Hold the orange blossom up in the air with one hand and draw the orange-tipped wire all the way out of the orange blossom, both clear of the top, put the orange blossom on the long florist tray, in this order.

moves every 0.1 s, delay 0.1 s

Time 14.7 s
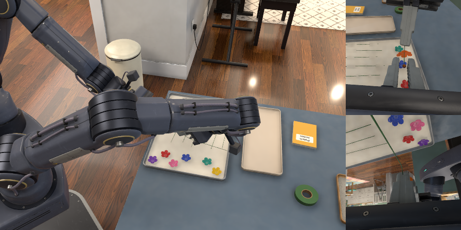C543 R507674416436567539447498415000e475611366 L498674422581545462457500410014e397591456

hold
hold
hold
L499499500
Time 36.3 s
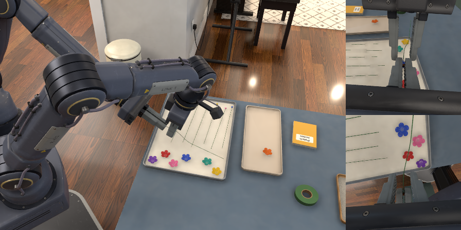C543 R502677419473596511463500407023e459594369 L497674421581545462457500410003e397591456

hold
hold
hold
hold
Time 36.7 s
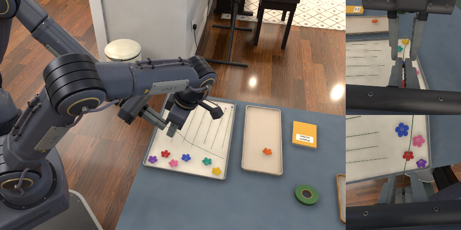C543 R502677419473596511463500407023e459594369 L497674421581545462457500410003e397591456

hold
R500493499
R502487499500500500505
R506482499501502500500
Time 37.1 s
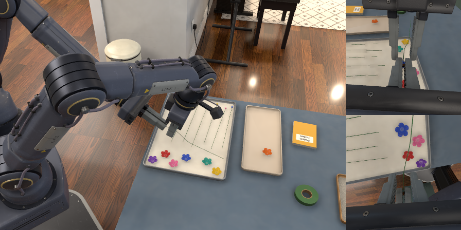C543 R502675419473596511463500407023e458593368 L497674422581545462457500410003e397591456

R510481499502505500519
R518486499504511501500e506506496
R526492500506517501500e511509495
R531498501508522502500
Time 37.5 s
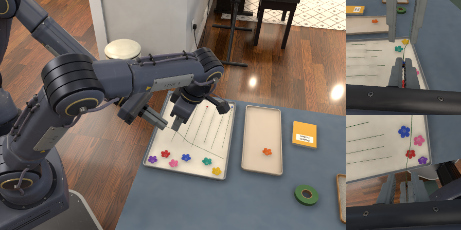C543 R509669419473595518453504412040e460595367 L497674422581545462457500410003e397591456

R534500502510525502500
R536501503511527502500
R537501503511527502500
R536501502510527502500
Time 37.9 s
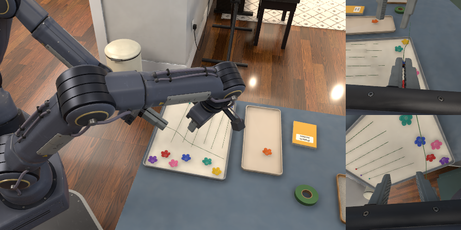C543 R524669420481590540424512436042e465600365 L497674421581545462457500410003e397591456

R536501502510527502500
R536500503511527502500
R536502503511527502500
R536505502510527502500
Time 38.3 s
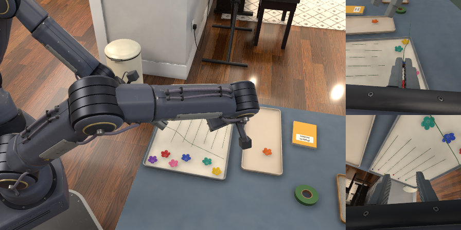C543 R540670421497582558405516473042e469604364 L497674421581545462457500410003e397591456

R535509502510527501500
R535515501510527501500
R534521501510527502500
R534525501510527502500
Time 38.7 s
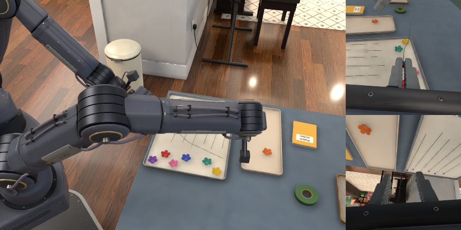C543 R556675421519573566402514513042e473608363 L497674421581545462457500410003e397591456

R534526501510527501500
R533525501510526501500
R531524501510525502500
R526520501508521501500
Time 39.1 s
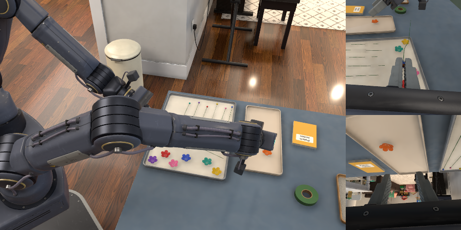C543 R571686422542564564414505551042e478616364 L497674421581545462457500410003e397591456

R518514501505515500500
R509507501503509500500
hold
hold
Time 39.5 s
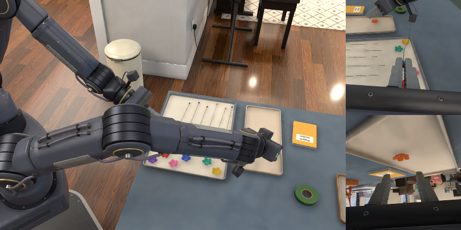C543 R578692422553560559426500567042e480619365 L497674422581545462457500410003e397591456

hold
R498504500500497500500
R497510500500495500500
R497514500500495500500
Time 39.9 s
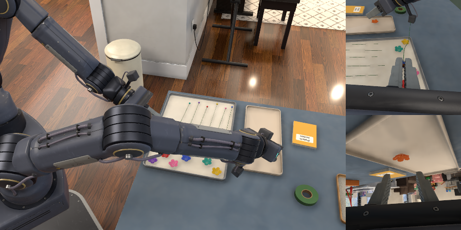C543 R577693422552560561424500565042e481621364 L497674422581545462457500410003e397591456

R498513501500496499500
R498511501
R498508500
hold
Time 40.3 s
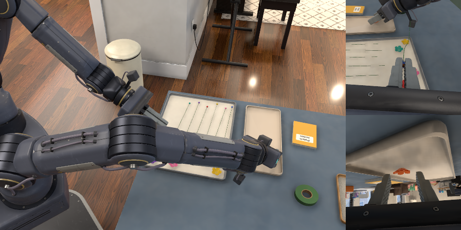C543 R577699422550560563421500562042e483625363 L498674421581545462457500410003e397591456

R499500500
hold
R499499500500500500482
hold
hold
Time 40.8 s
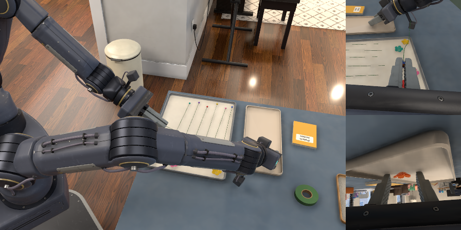C543 R577700422550560563421500562042e483626363 L497674422581545462457500410003e397591456

hold
hold
hold
R498497500
R498493500500500500497
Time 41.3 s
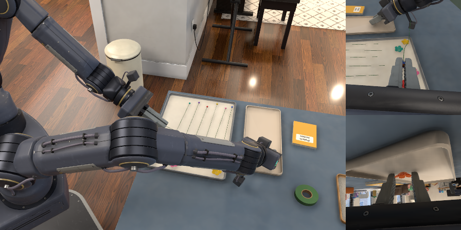C543 R577700422550560563421500562027e483625363 L497674421581545462457500410003e397591456

R498487499500500500497
R497481498500500500497
R496479497
R496480497e494490498
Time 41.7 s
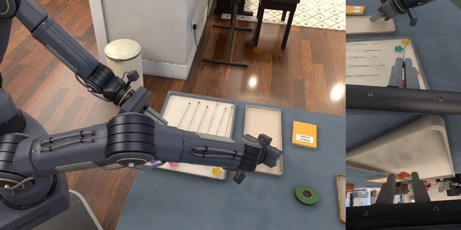C543 R577694421549560563421500562027e481621363 L497674421581545462457500410003e397591456

R497486498e497495498
Re499499499
hold
hold
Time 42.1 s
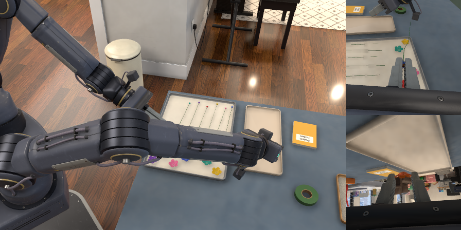C543 R576690420549560563421500562027e480619362 L497674421581545462457500410003e397591456

hold
R498498500
hold
R499497498498499499500
R499493494495496496500
R499488489491493492500
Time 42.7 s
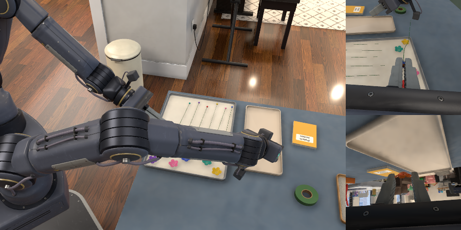C543 R576689419549561562420504560027e479618362 L498674422581545462457500410003e397591456

R498483483486491489500
R497482480483489487500
R496481480481488485500
R493485479480488484500
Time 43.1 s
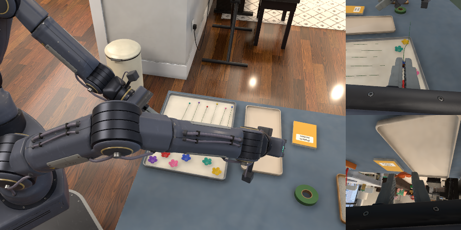C543 R576683412551564557415527546027e476614361 L497674422581545462457500410003e397591456

R488489482481488485500
R484494483481487485500
R481498485481487485500
R479500486481488485500
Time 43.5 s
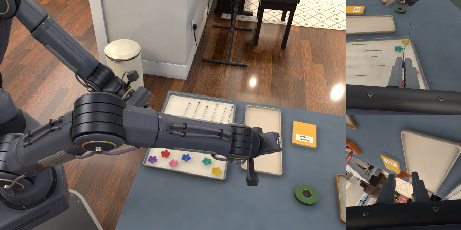C543 R570679404558567547420559515027e468605357 L497674421581545462457500410003e397591456

R478500486481488485500
R479500486481487485500
R479500486481487485500
R479501487482488485500
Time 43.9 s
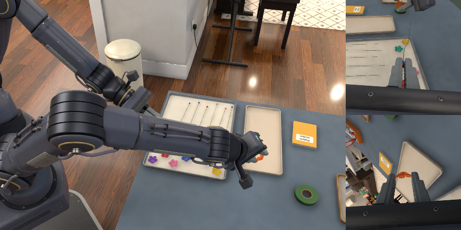C543 R561680398565565540436575482027e461600351 L497674421581545462457500410003e397591456

R478501489482489486500
R477501493484490488500
R477501499487491490500
R476503502490493492500
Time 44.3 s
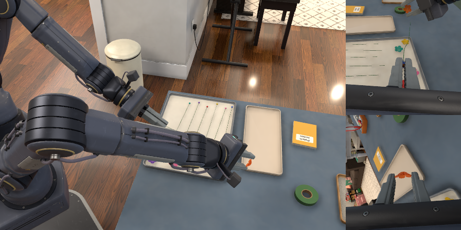C543 R552681394571561535455578456027e454597346 L497674421581545462457500410003e397591456

R478503505492495494500
R479502506494496495500
R482500507
R486499506499499499500
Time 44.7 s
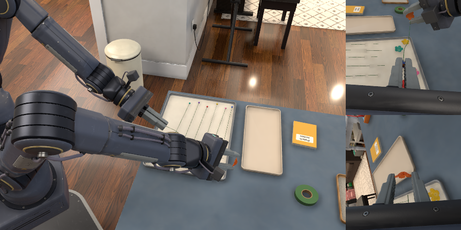C543 R544682397573559534464577447027e451595346 L497674422581545462457500410003e397591456

R489498506
R492499504
hold
hold
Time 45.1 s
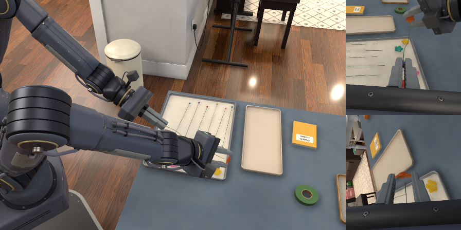C543 R541682398573559534464576447027e450594347 L497674422581545462457500410003e397591456

hold
R496499502
R494499503
R494499503
R494500502
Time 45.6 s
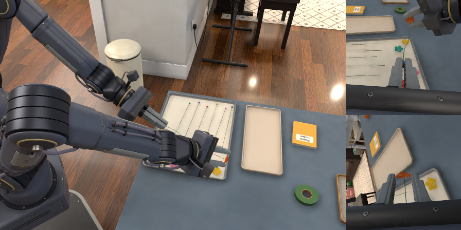C543 R539682399573559534464577447027e449593348 L497674421581545462457500410003e397591456

hold
hold
hold
R498499501
R496498501
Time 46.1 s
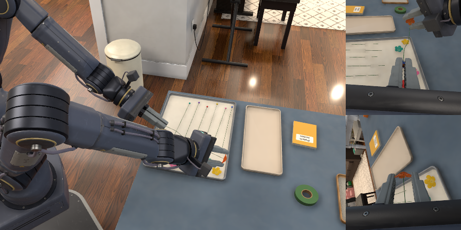C543 R538682399573559534464577447027e449593348 L497674421581545462457500410003e397591456

hold
hold
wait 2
R498499500
R497498501
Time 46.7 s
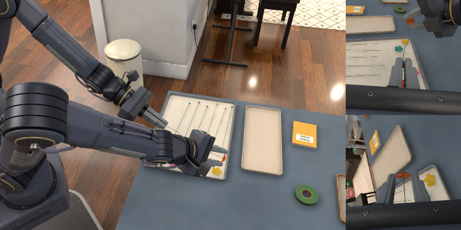C543 R538682399573559534464576447027e448593348 L497674421581545462457500410003e397591456

R497498501
hold
R498499500
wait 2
R498499501
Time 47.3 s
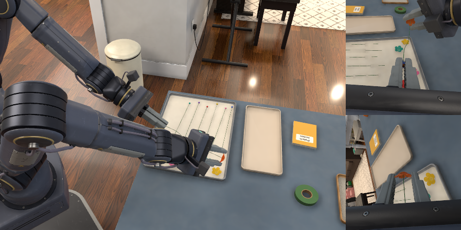C543 R537682400573559534464576447027e448592348 L497674421581545462457500410003e397591456

R497499501
R495498502
R494498503
R493498504
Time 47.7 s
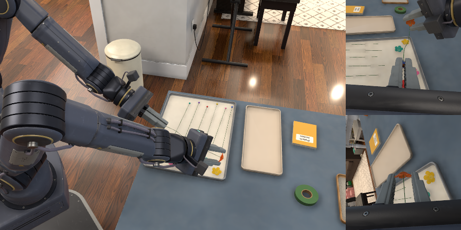C543 R536682400573559535464577447027e447592348 L497674421581545462457500410003e397591456

R493498503
R492498503
R493499504
R495499503
